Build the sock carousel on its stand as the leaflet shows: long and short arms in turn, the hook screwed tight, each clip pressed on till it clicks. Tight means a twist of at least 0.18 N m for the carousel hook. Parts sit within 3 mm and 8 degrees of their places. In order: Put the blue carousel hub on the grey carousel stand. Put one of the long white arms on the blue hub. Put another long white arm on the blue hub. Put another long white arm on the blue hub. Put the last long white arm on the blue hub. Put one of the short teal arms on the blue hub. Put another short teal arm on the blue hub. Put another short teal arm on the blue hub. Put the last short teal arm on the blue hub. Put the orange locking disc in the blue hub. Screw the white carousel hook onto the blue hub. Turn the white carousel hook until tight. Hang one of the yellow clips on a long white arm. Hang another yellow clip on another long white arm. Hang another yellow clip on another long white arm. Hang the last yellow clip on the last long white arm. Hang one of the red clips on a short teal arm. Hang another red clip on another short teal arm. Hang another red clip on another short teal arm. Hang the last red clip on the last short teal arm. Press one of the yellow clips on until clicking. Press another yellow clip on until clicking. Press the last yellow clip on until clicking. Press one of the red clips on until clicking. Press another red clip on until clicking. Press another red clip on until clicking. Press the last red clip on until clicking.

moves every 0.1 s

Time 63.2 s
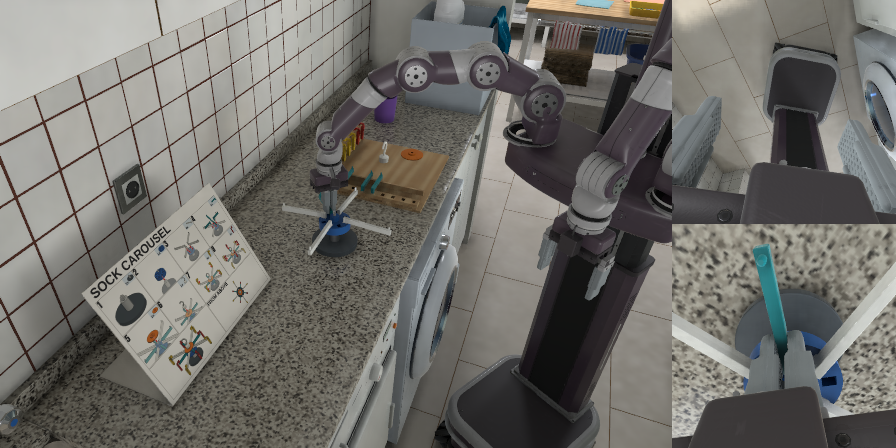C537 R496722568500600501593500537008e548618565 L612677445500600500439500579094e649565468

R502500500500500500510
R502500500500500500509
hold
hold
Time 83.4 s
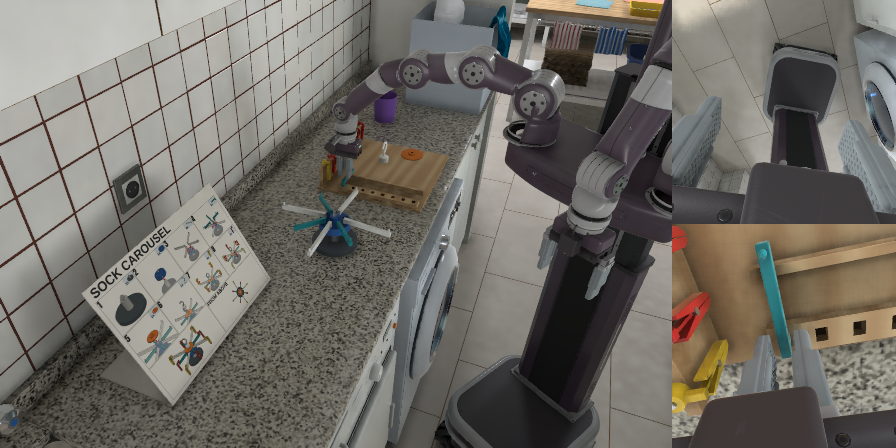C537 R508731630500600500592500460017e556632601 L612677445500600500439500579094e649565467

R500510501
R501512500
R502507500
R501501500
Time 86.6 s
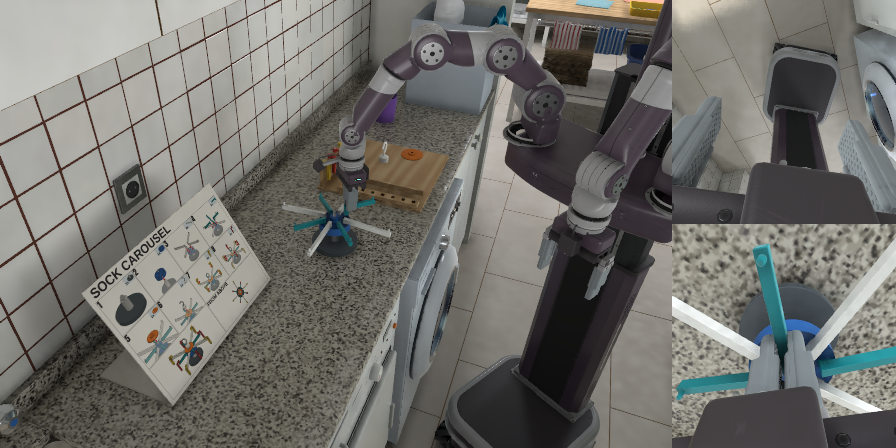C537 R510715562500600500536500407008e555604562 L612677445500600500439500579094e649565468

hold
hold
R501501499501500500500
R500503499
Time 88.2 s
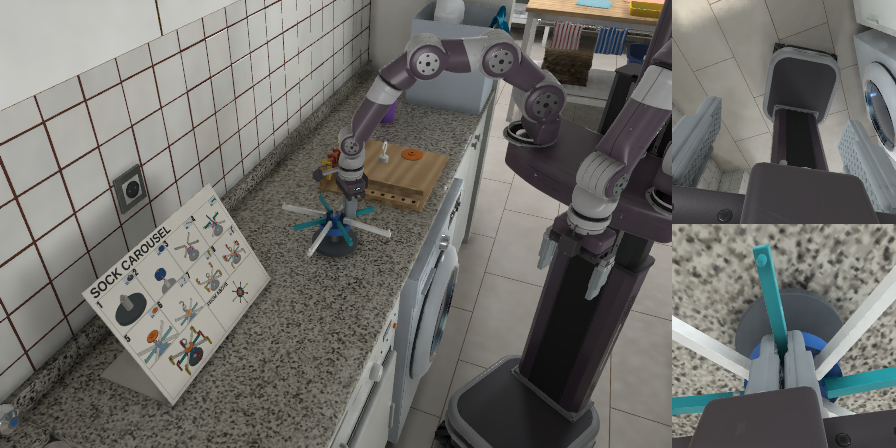C537 R510722562500600500536500407008e553610561 L612677445500600500439500579094e649565468

R501500500500500500510
R501499500500500500509
hold
hold
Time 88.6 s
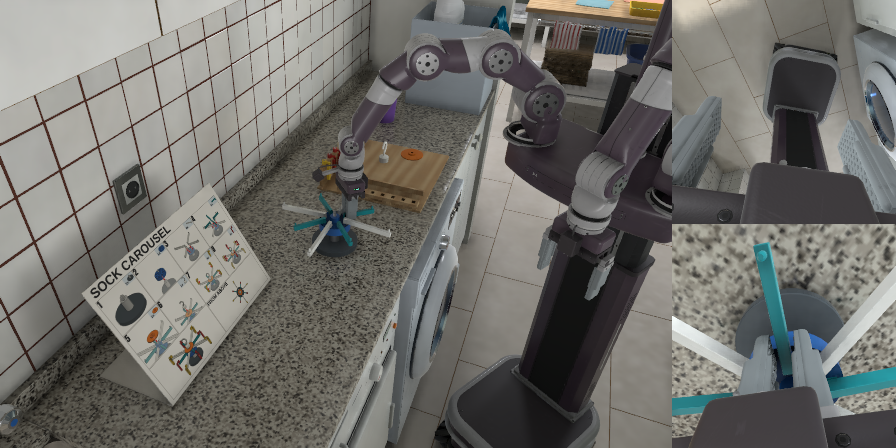C537 R510722562500600500536500407017e553610561 L612677445501600500439500579094e649565468

hold
R502489499
R502477500
R507474511500498500500
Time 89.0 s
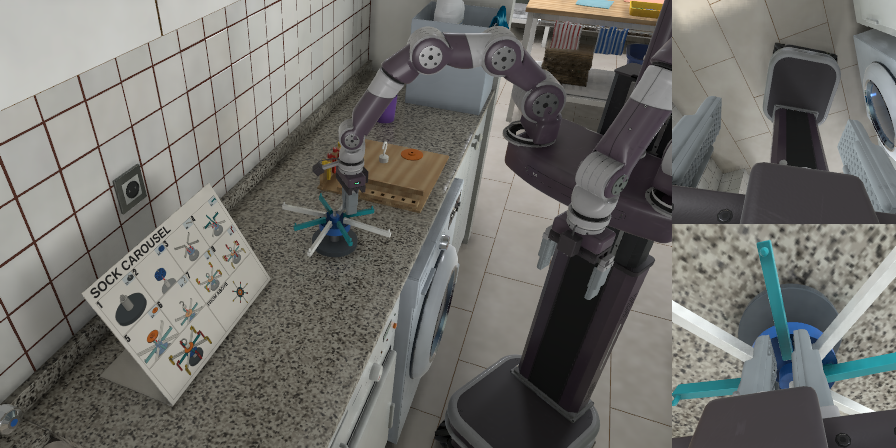C537 R510716562499600500536501407017e554606561 L612677445501600500439500579094e649565468

R514477526500497499500
R521485542500495499500
R526494554500494500500
R529498559500494500500
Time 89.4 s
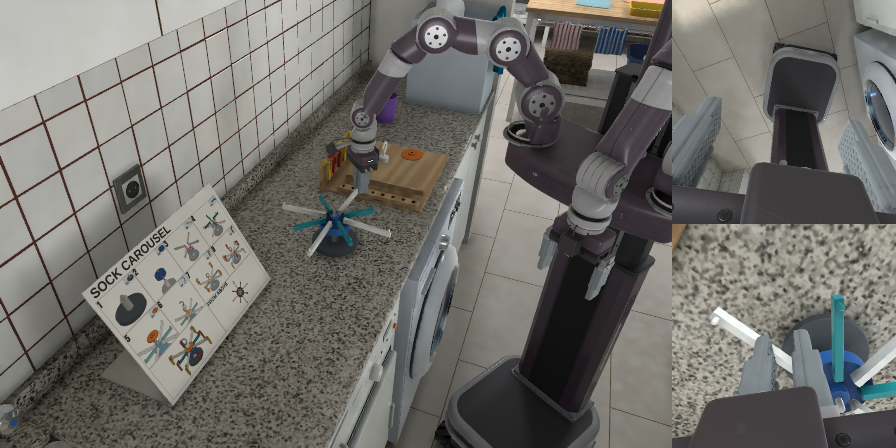C537 R520711582499600500543500410017e559598572 L612677445500600500439500579094e649565468

R529499559501493500500
R530499559501493499500
R530499559501493499500
R530499559501493500500
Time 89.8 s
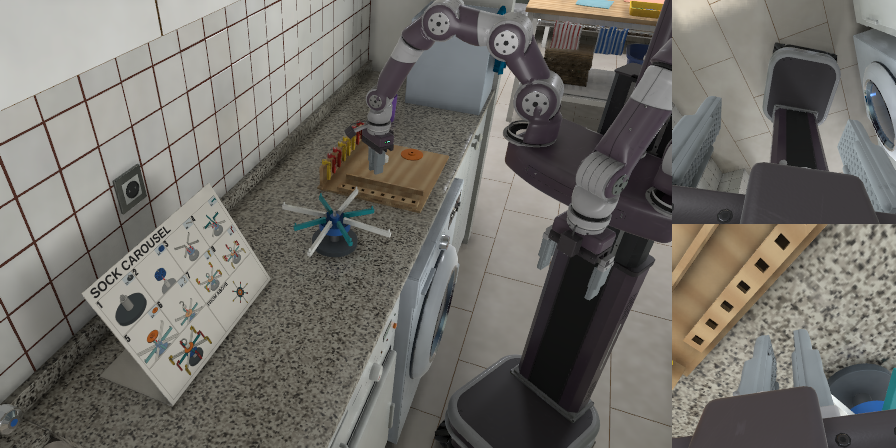C537 R532711608500600500553500415017e566596588 L612677445500600500439500579094e649565467

R530499559501493500500
R530499560501493499500
R530499560501493499500
R530499560501493500500
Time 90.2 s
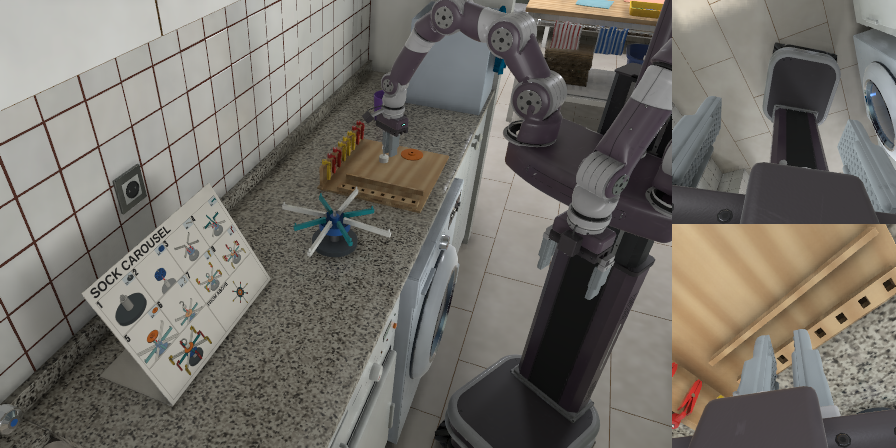C537 R545711634500600499561500421017e575597604 L612677445500600500439500579094e649565467

R530499560501493500500
R529500560501493500500
R529502559501493500500
R529506559501493499500
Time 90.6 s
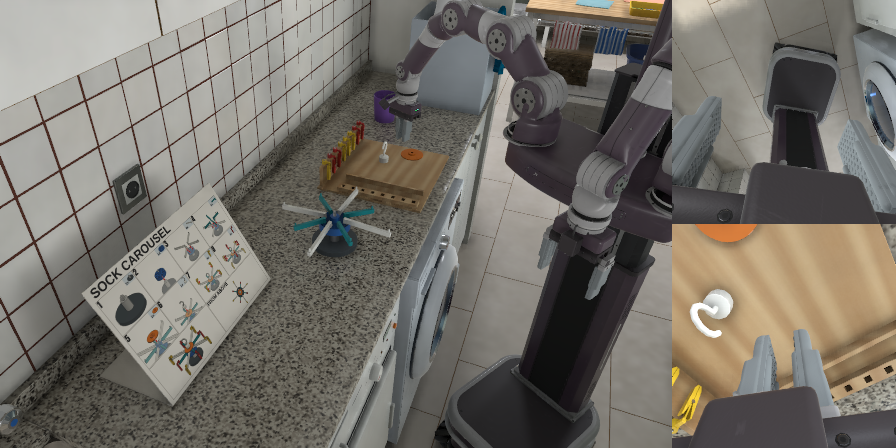C537 R558711660500600499569500428017e584603618 L612677445500600500439500579094e649565467

R529512558501494499500
R526523552502494500500
R521535543502495500500
R515539529501497500500
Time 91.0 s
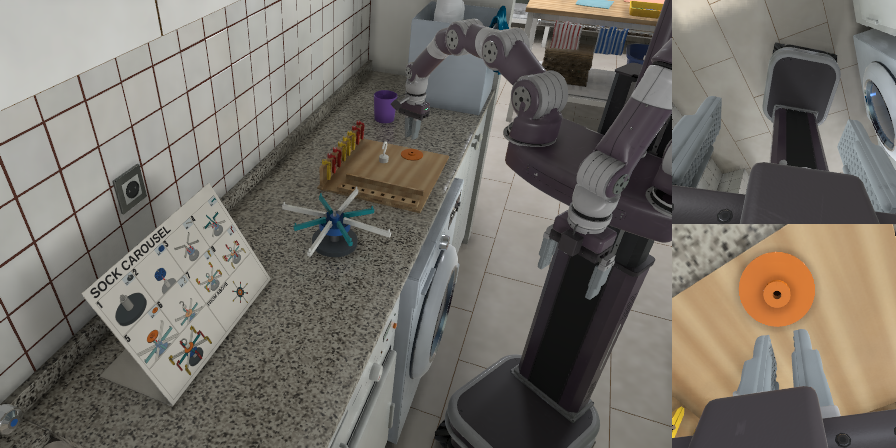C537 R568723681500600499575499434017e590620631 L612677445500600500439500579094e649565467

R508537514501498500500
R503529505
R501519501
R501509499
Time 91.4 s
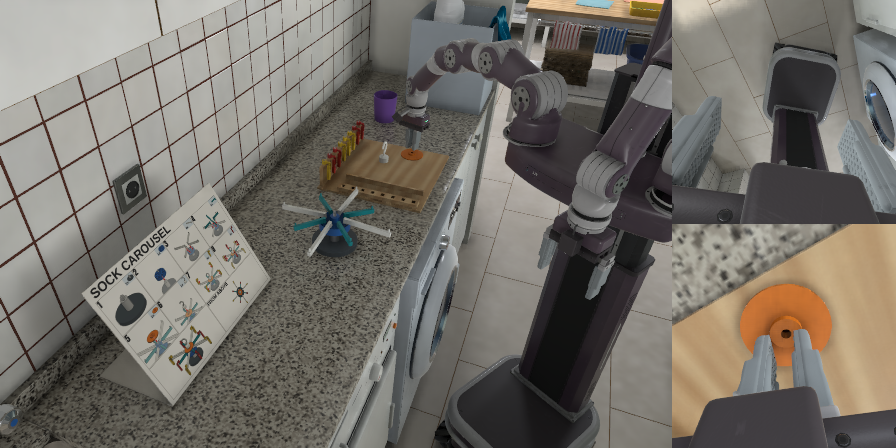C537 R569734683500600499576499435017e592634633 L612677445500600500439500579094e649565467

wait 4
R500499499
hold
R500499499
hold
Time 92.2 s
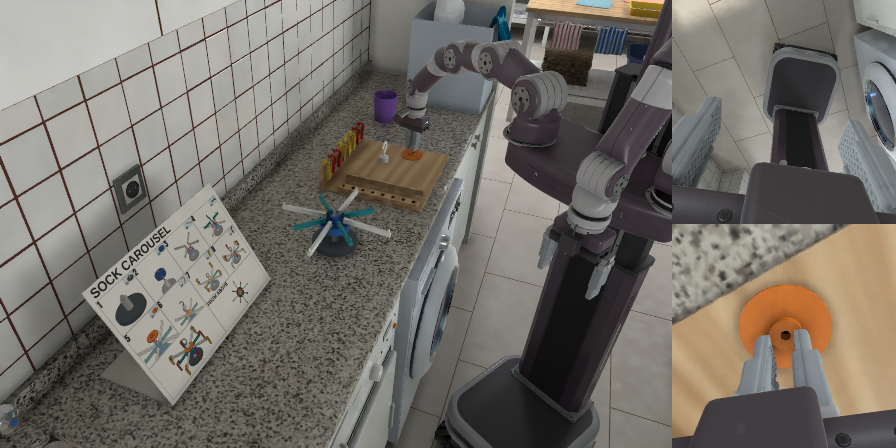C537 R569735683500600500576500435017e591635633 L612677445500600500439500579094e649565467

hold
R501499499500500500525
hold
hold
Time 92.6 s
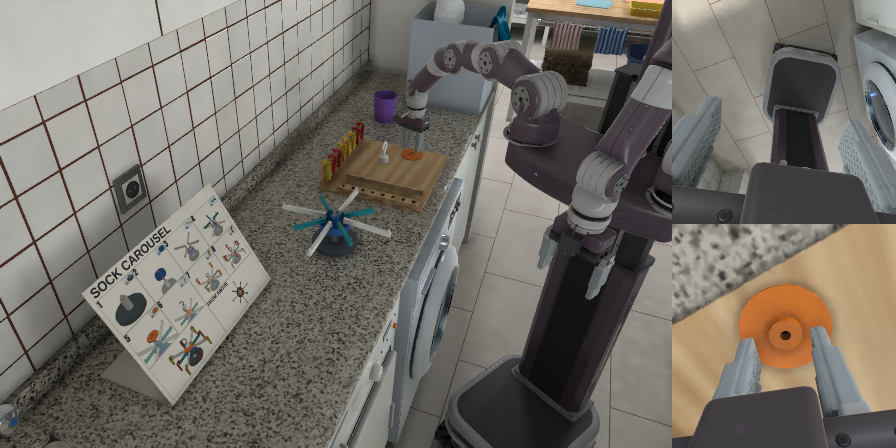C537 R569735683500600500576500435042e591635633 L612677445500600500439500579094e649565467

R500499499
R501500499
R502505499
R503509500
R502510500501500500500
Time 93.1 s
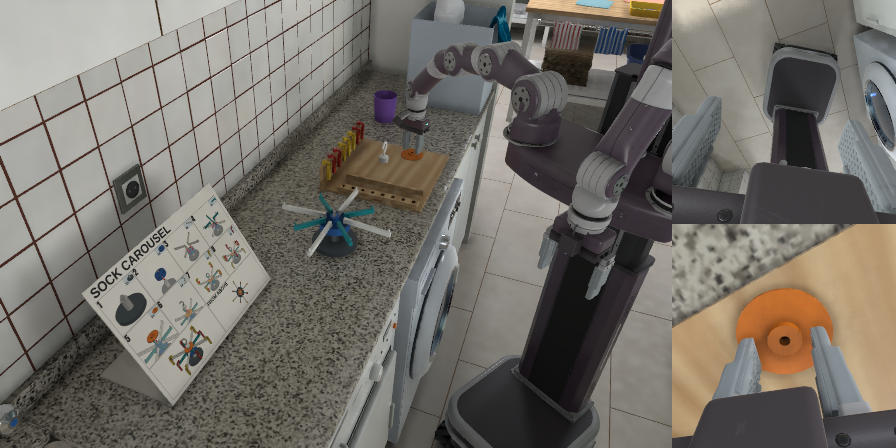C537 R570737683500600500576500435042e592637633 L612677445500600500439500579094e649565467

R502509499
hold
hold
hold
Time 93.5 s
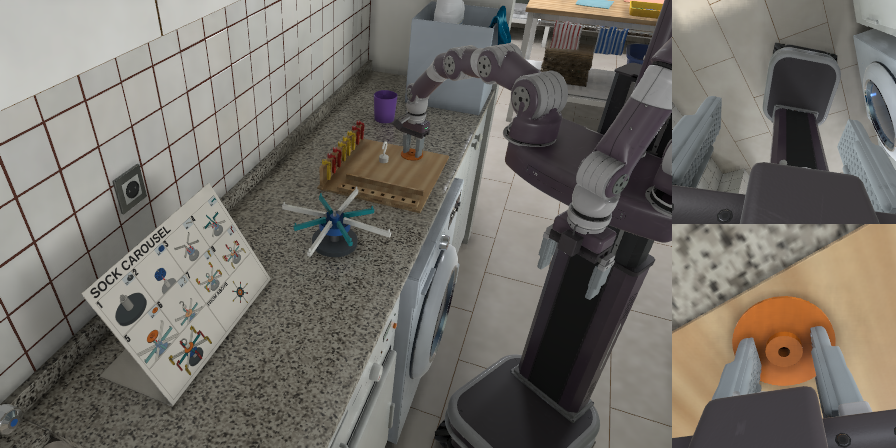C537 R570740683500600501576500435042e592639633 L612677445500600500439500579094e649565467

R500499499
R500499499500500500460
R500499499500500500460
R501499499500500500467
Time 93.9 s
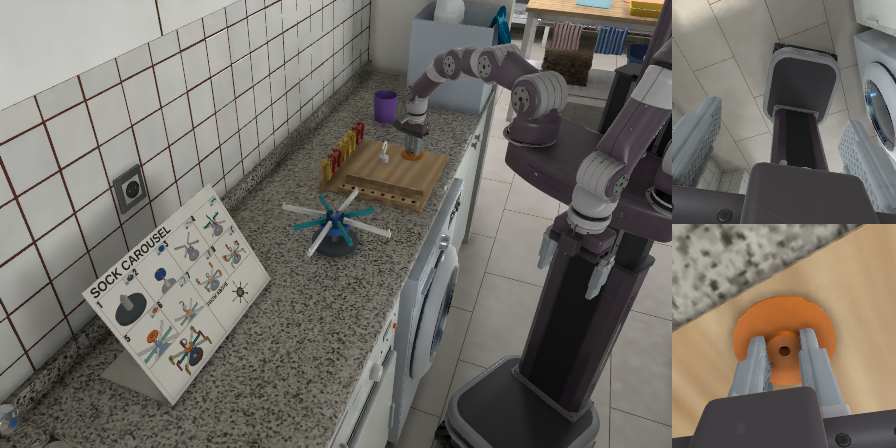C537 R570740683501600500576500435026e592639633 L612677445500600500439500579094e649565467

hold
R501496499
R500487499
R500477499
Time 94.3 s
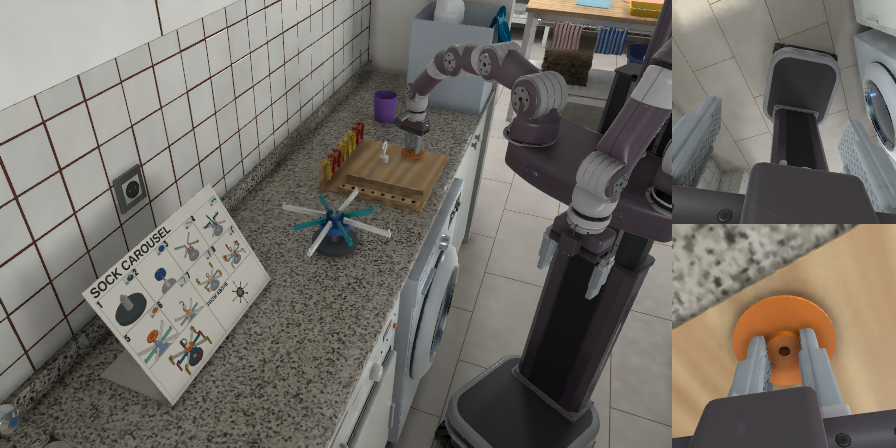C537 R570736683500600501576500435026e592637633 L612677445500600500439500579094e649565467

R499467496500499500500
R496459490500496500500
R490454478499492500500
R483455466499488500500
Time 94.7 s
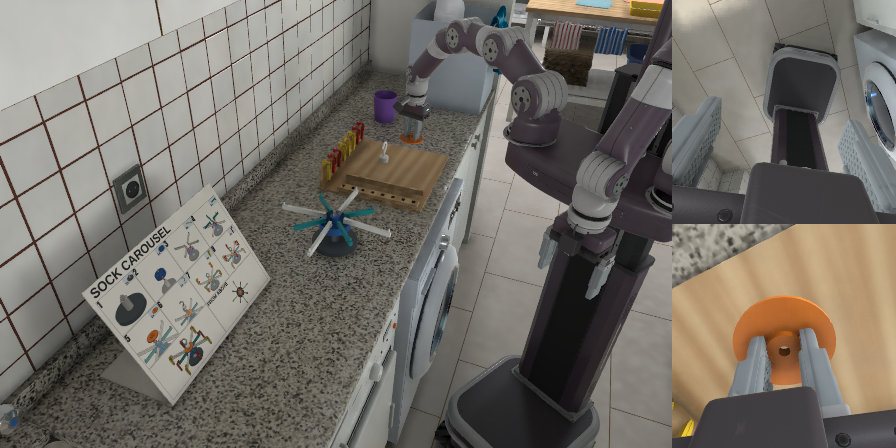C537 R566719677500600502581501442026e590619630 L612677445500600500439500579094e649565467

R476464455499483499500
R473475447499481499500
R471484444498480500500
R471490443498478500500
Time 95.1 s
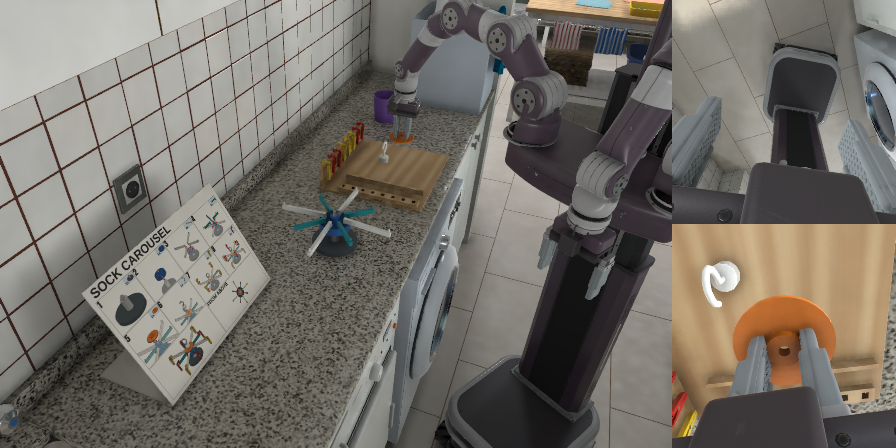C537 R554709654500600501595500468026e583602618 L612677445500600500439500579094e649565467

R471495443499478500500
R470498443499479500500
R470499443499478500500
R470499443499478500500
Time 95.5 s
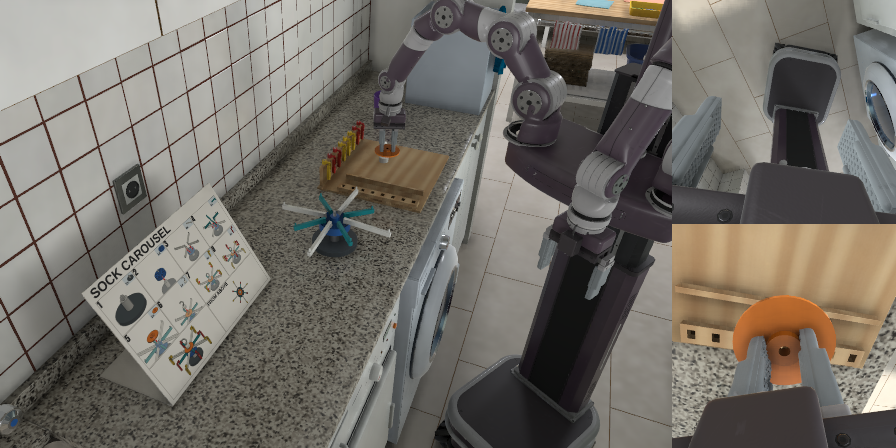C537 R540708630500600501600500500026e574597604 L612677445500600500439500579094e649565468

R470499443499478501500
R471499442499478501500
R471499442499479500500
R470499443499479500500
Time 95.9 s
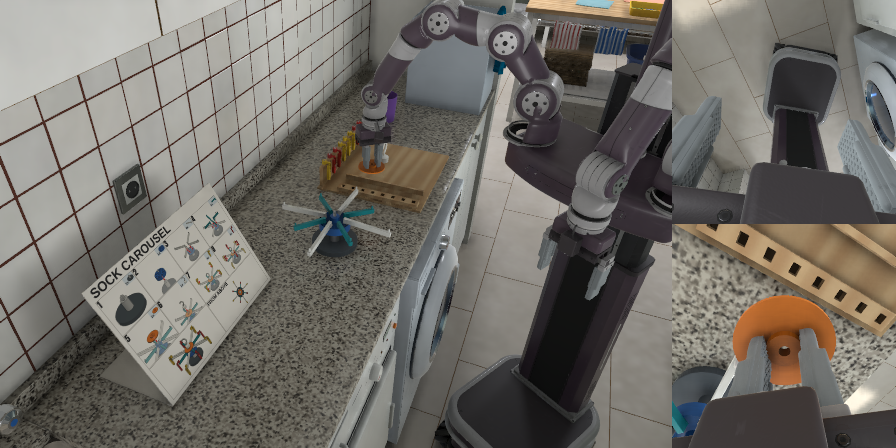C537 R526708605500600501595499532026e566596589 L612677445500600500439500579094e649565468

R470499444499478501500
R471500443499478501500
R470499443499478500500
R471499444499478500500
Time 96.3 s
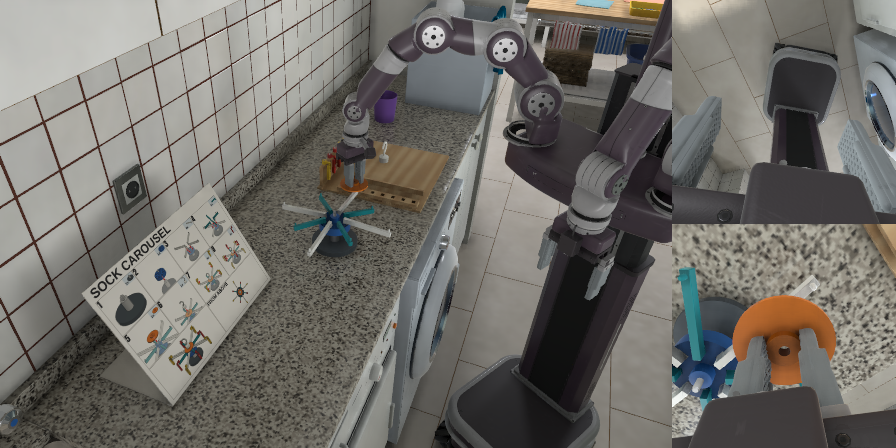C537 R512708580500600501579499561026e559599574 L612677445500600500439500579094e649565468

R472499446499479501500
R474500450499481501500
R479500459499485501500
R485502470499489501500
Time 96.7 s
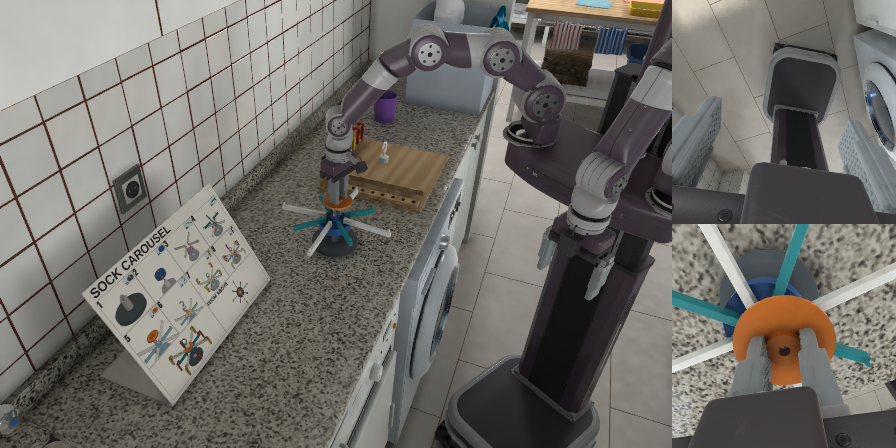C537 R501709561500600501561500579026e554604562 L612677445500600500439500579094e649565468

R492506483499493500500
R498507493
R501504498
hold
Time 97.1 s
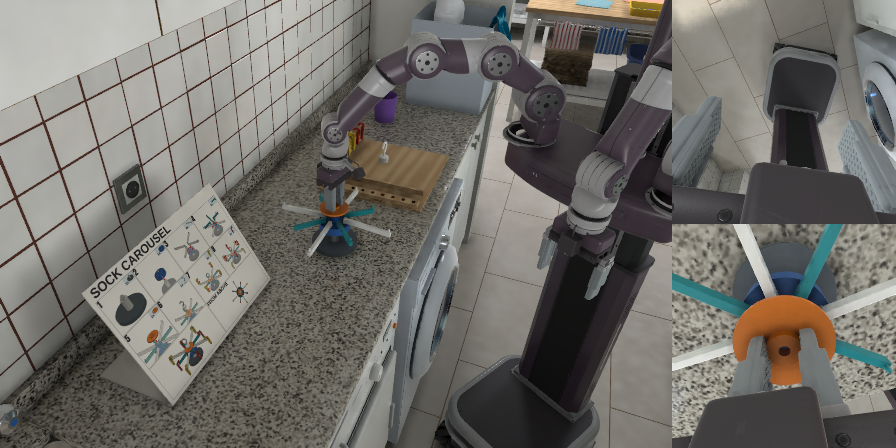C537 R499711558500600500557500582026e552608559 L612677445500600500439500579094e649565468

R501499500
hold
hold
R502502500
R503504500
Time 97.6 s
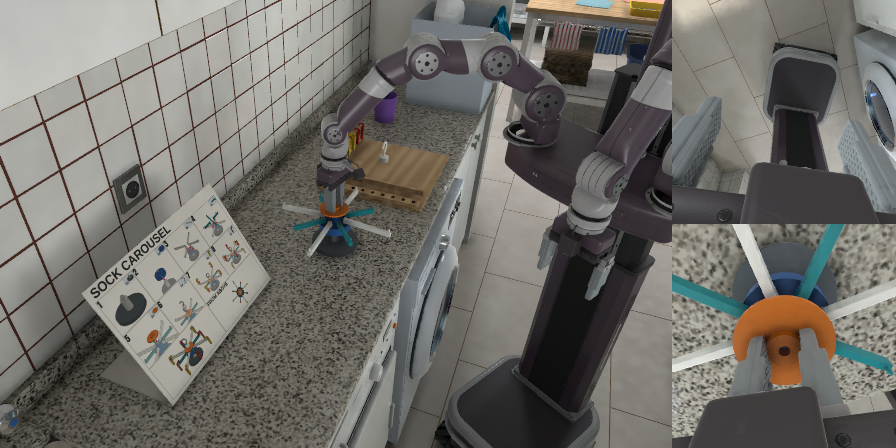C537 R500712558500600500557500582026e552609559 L612677445500600500439500579094e649565468

R503504500
R502504500
R502504500
R502504500500500501500
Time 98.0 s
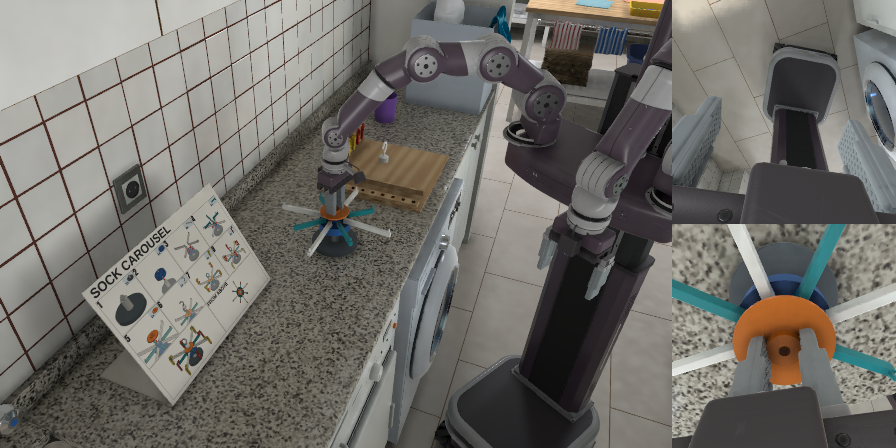C537 R500715558500600500557500582026e551610559 L612677445500600500439500579094e649565468

R501505500
R501504500
R501504500
R502504500
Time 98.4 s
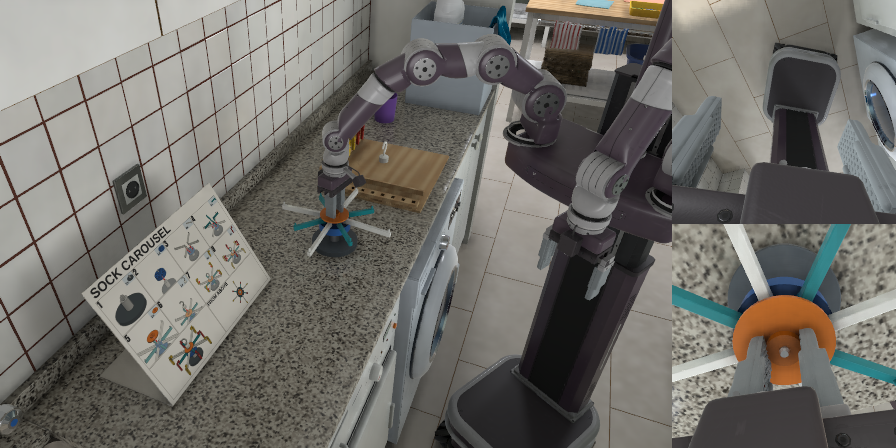C537 R500717558499600500557501582026e551612559 L612677445500600500439500579094e649565468

R502504500
hold
hold
R501502500
hold
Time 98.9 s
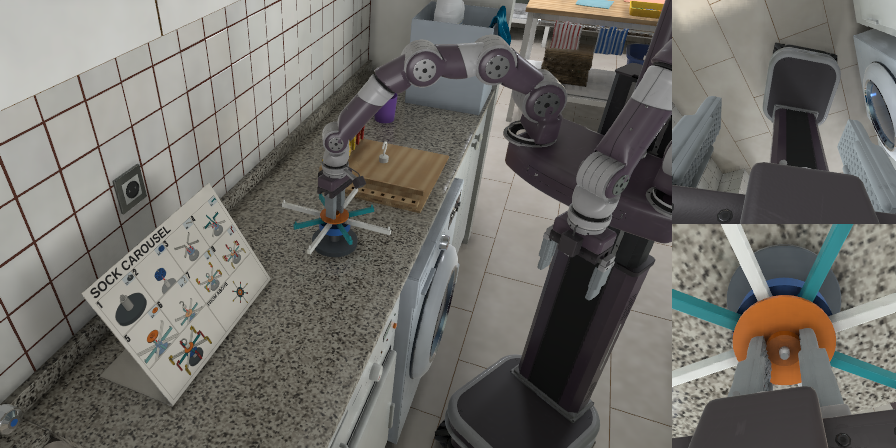C537 R500718558499600500557500582025e551613559 L612677445500600500439500579094e649565468

R501499500
hold
hold
hold
R501499500
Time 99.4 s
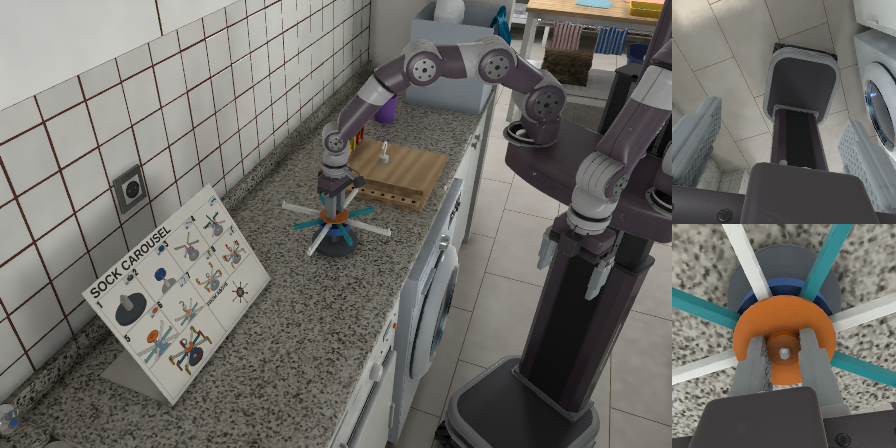C537 R500717558499600500557501582025e551612559 L612677445500600500439500579094e649565468

hold
hold
hold
hold
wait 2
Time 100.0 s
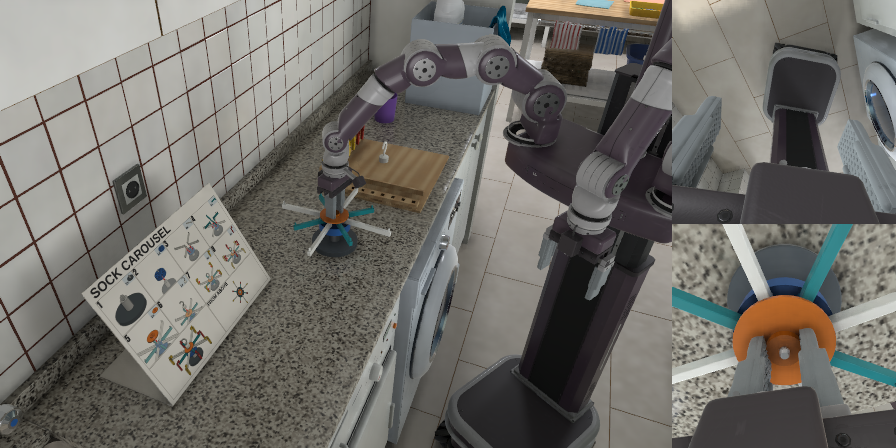C537 R500717558499600500557501582025e551612559 L612677445500600500439500579094e649565468

hold
hold
R501499500500500500517
hold
hold
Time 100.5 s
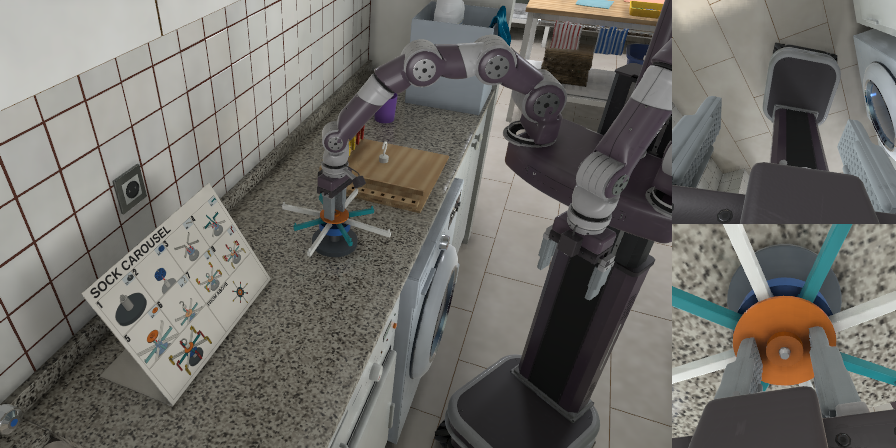C537 R500717558500600500557500582043e551613559 L612677445500600500439500579094e649565468

hold
R502494500
R502483500
R504476506500496500500
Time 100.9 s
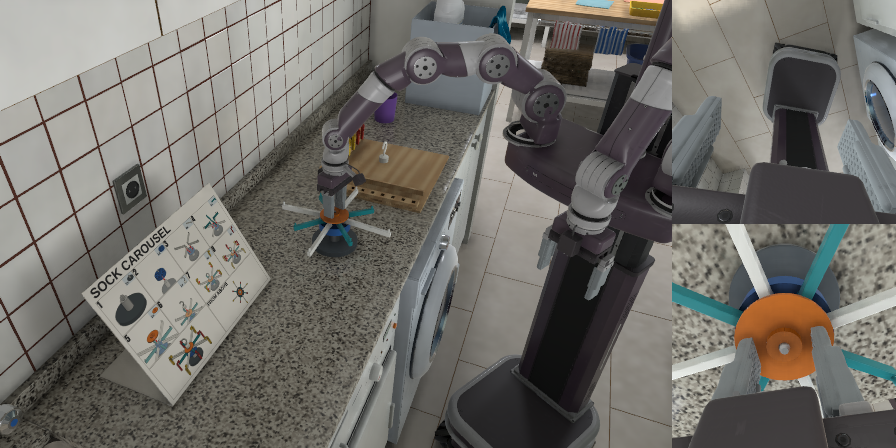C537 R500714558499600500557501582042e551610559 L612677445501600500439500579094e649565468

R510477521500488500500
R515484538500479500500
R520492551500472500500
R523497557501468500500
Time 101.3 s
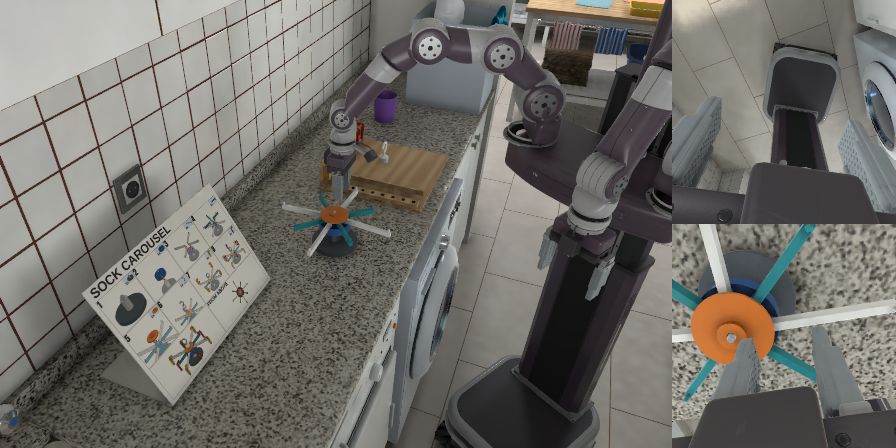C537 R505708573499600499531501595042e556602569 L612677445500600500439500579094e649565468

R523499559501466500500
R523499559501466499500
R523499559501466499500
R524500559501466500500
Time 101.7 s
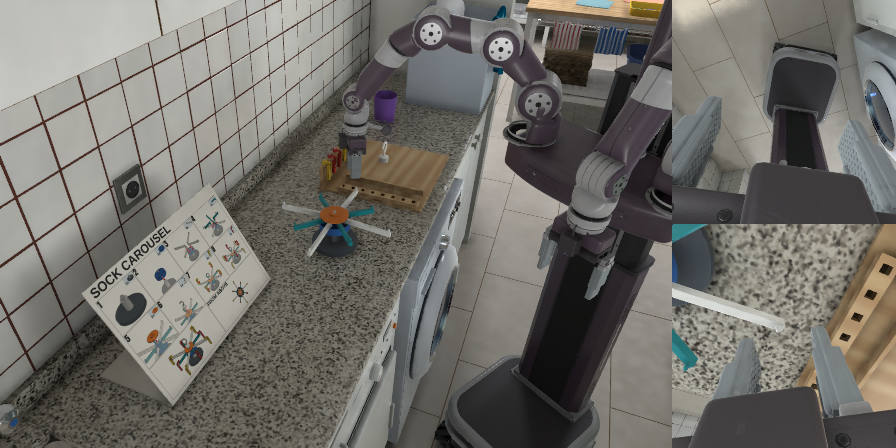C537 R515707599500600499479501598042e560599584 L612677445500600500439500579094e649565468

R524499560501466500500
R523499560501467500500
R523500560501467500500
R523499560501466500500
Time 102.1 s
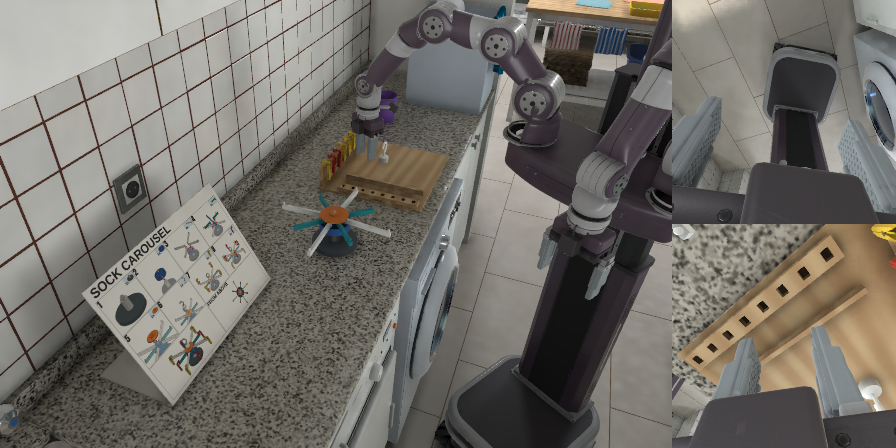C537 R525708625500600499434501575042e567601599 L612677445500600500439500579094e649565468

R523499559501466500500
R523499560502466500500
R523500560502466500500
R522501559501467501500
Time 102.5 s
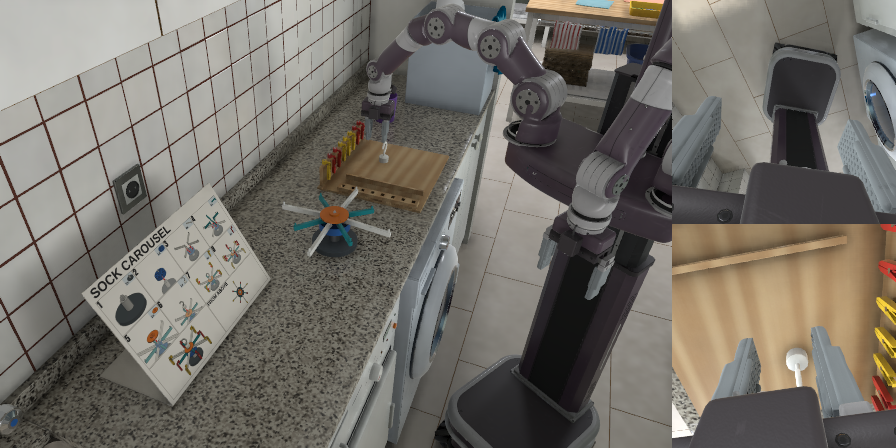C537 R535707652500600499405501532042e573607613 L612677445500600500439500579094e649565467

R521505556501469501500
R518512547502474500500
R512521530502483500500
R506524515501491500500
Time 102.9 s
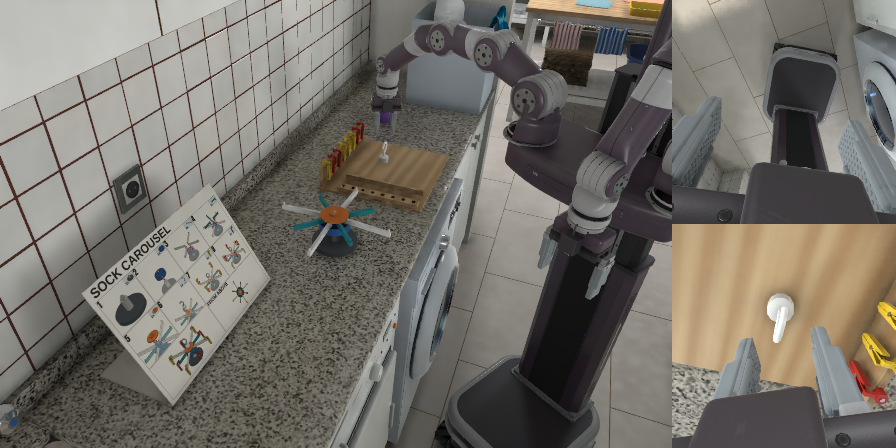C537 R543713671500600499400500494042e578620624 L612677445500600500439500579094e649565467

R503518505
R501511501
hold
R501500499
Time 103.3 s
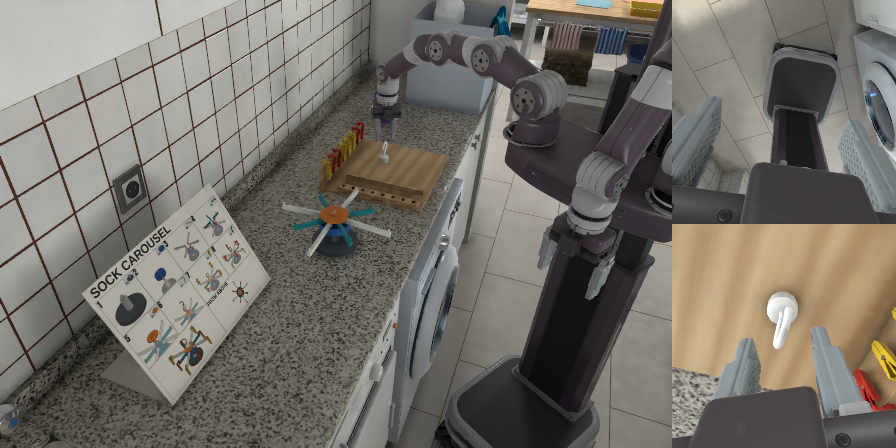C537 R543719673500600500400500491042e578625625 L612677445500600500439500579094e649565467

hold
hold
R501504499500500501508
R502511499
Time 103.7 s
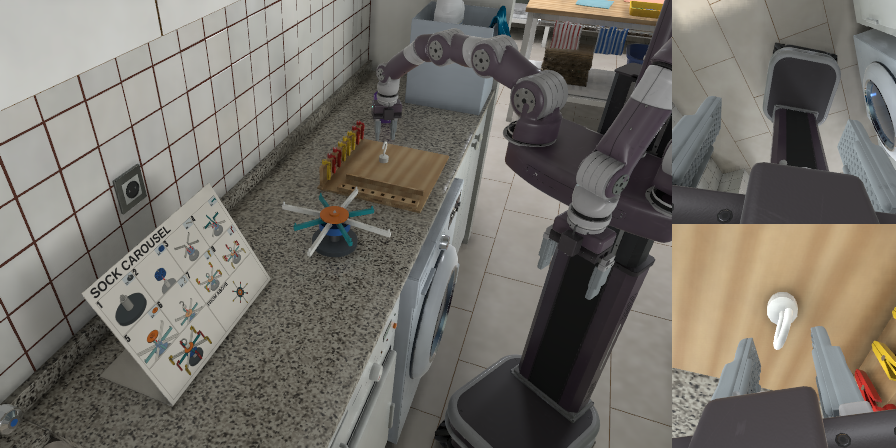C537 R543720673500600500400500491050e578626625 L612677445500600500439500579094e649565467

R502521499
R501529499501500500500
R501534500
R501535500
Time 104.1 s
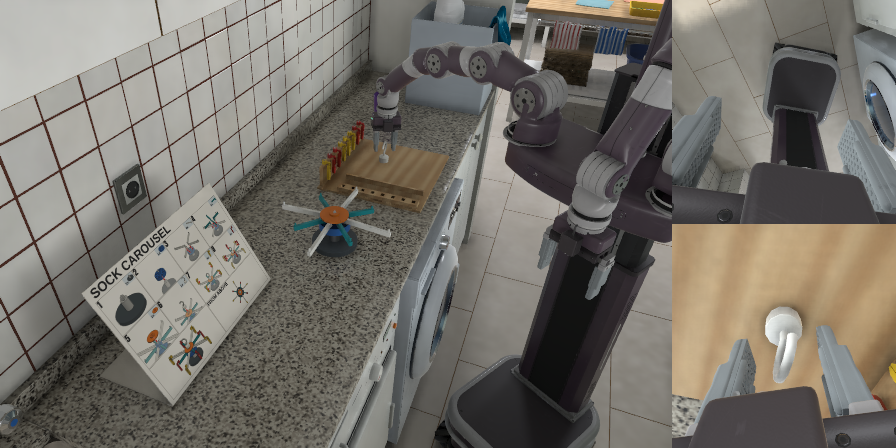C537 R544732673500600500400500491050e577637625 L612677445500600500439500579094e649565467

R501527499
R501516499
R501506499
R501501499
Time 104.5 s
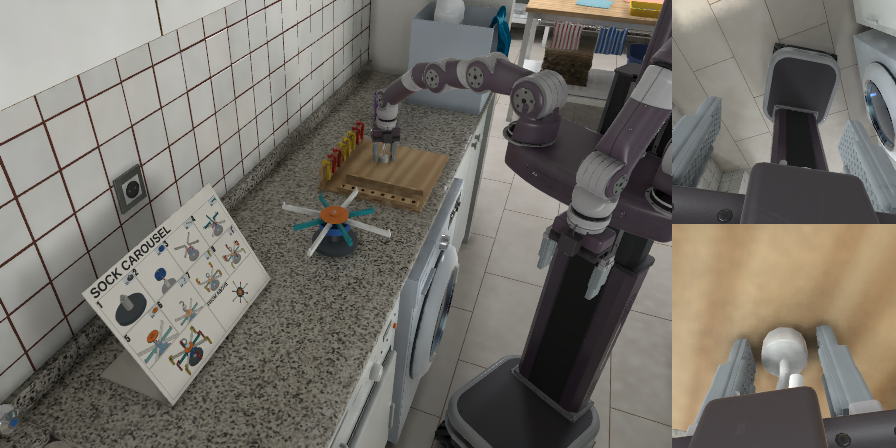C537 R544740673500600500400500491050e578645625 L612677445500600500439500579094e649565467

hold
hold
R501499499500500500460
R501499499500500500460
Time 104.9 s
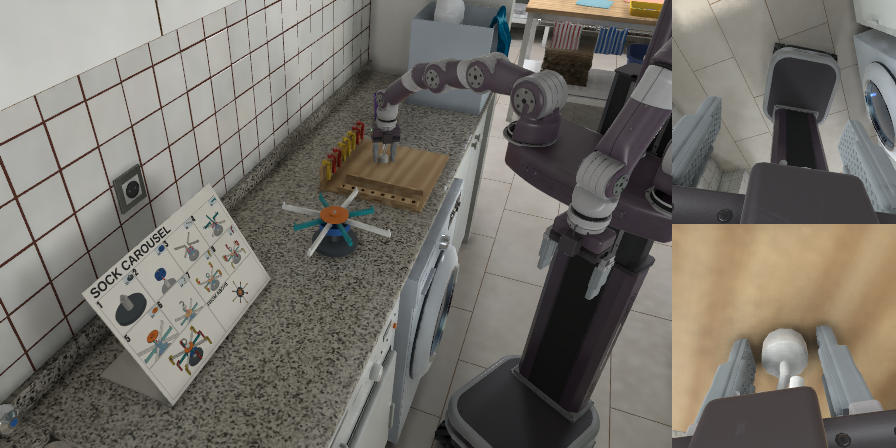C537 R544741673500600500400500491050e578645625 L612677445500600500439500579094e649565467

R501498499500500500460
R501498499500500500490
R501497500500500500490
R501489500500500500490
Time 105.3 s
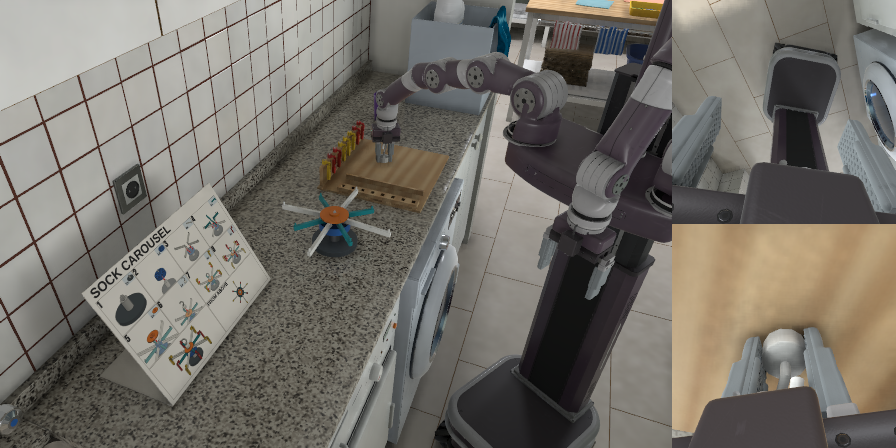C537 R543740673500600500400500491032e578645625 L612677445500600500439500579094e649565467

R501480499
R501471497500499500500
R501464494500498500500
R500456485499496500500
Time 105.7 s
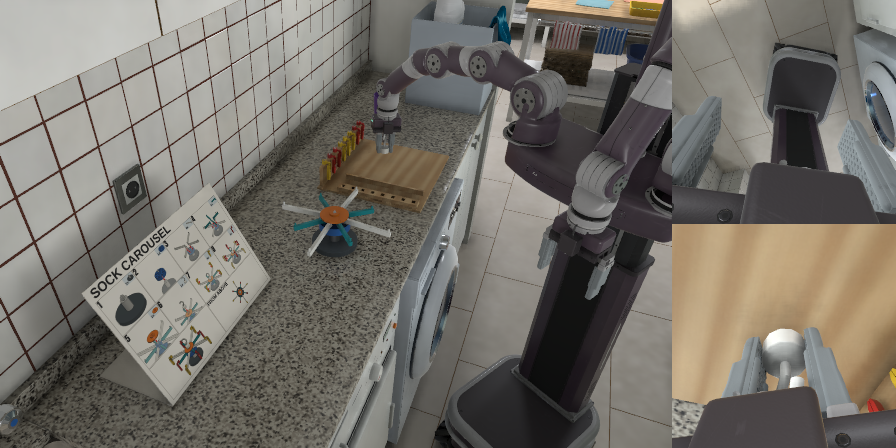C537 R543729672499600501401500489032e577632625 L612677445500600500439500579094e649565467

R499453475499493500500
R498459462499489499500
R497468452499487499500
R497479450499486499500
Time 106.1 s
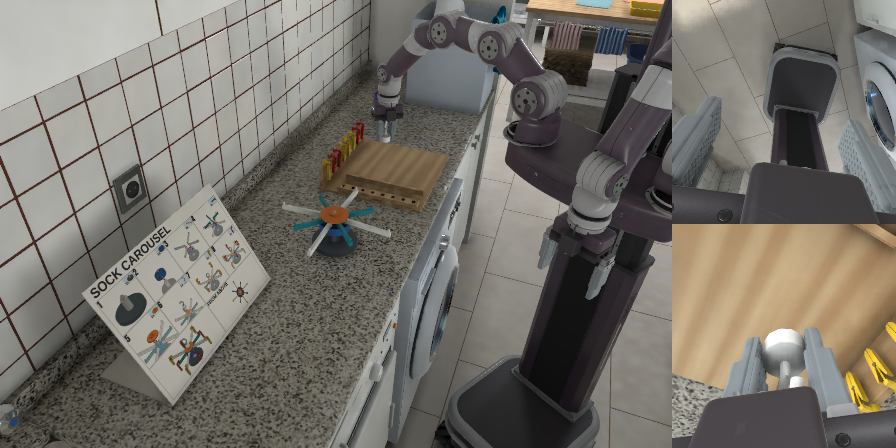C537 R542712657499600501403500475032e576609616 L612677445500600500439500579094e649565467

R497488453499486499500
R498494460499488500500
R499498469499491500500
R499499479499494500500
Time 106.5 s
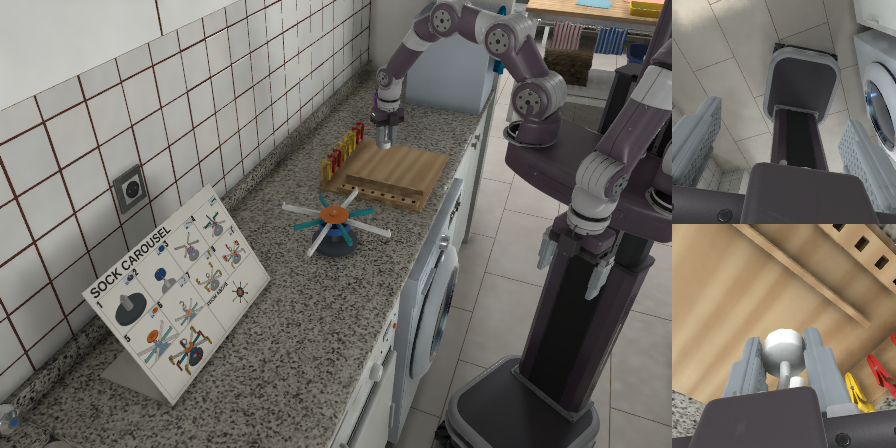C537 R540709639500600501409500458032e575600607 L612677445501600500439500579094e649565468

R500499487499497500500
R501499493
R501499498500499500500
hold
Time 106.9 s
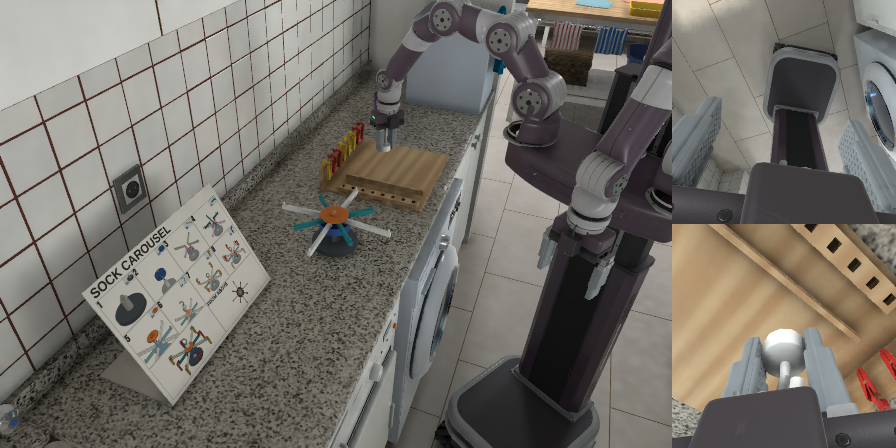C537 R540709636500600500411500455032e574599606 L612677445500600500439500579094e649565467

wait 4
R502498500
hold
hold
hold
B499498503
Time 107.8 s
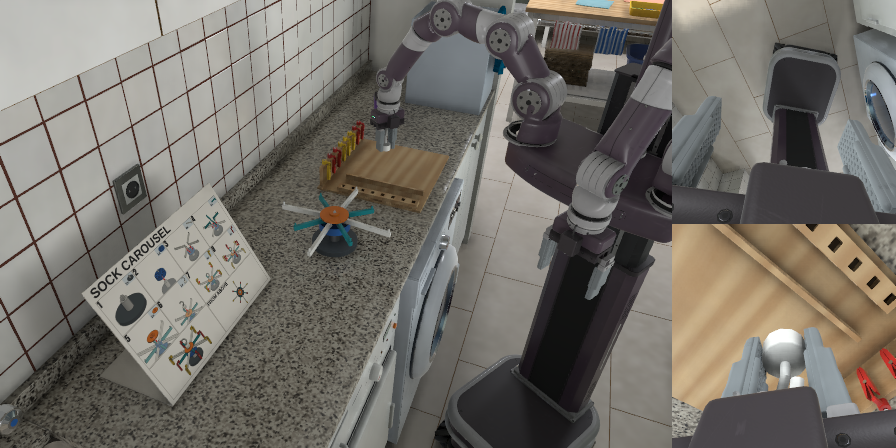C537 R540709636500600500411500455032e574599606 L612677445500600500439500579094e649565467

B498494513
B496487527
B494480541
B493474553
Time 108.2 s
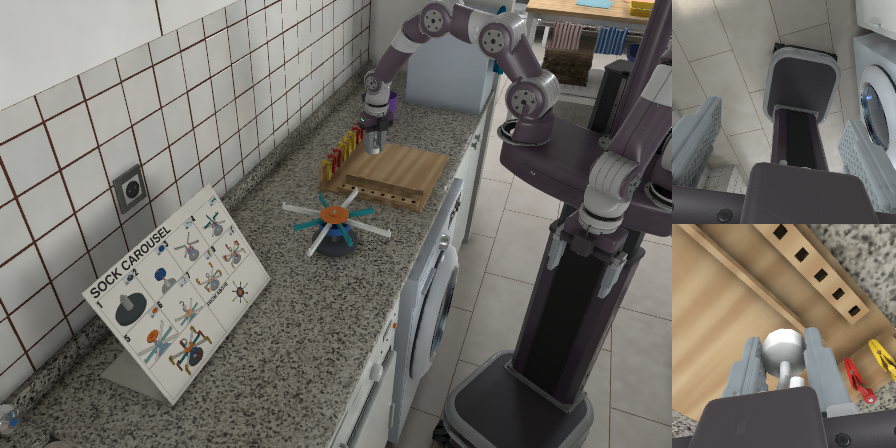C537 R528708629500600501416500446032e567599604 L619677446500600500432500573094e652565472

R500501502 B492470562
B491467568
B490465571
B491465571
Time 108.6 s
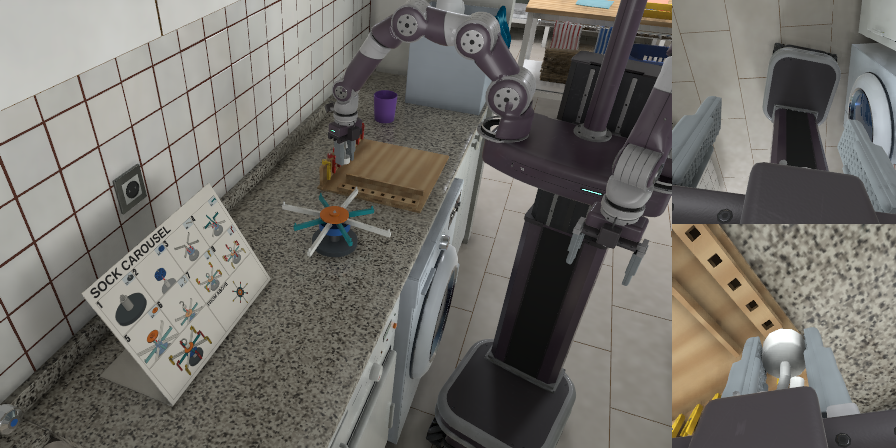C537 R505709613500600500429500430032e549599596 L632677453500600500418500557094e659565484

B491466568
B492469562
B493474554
B494480543
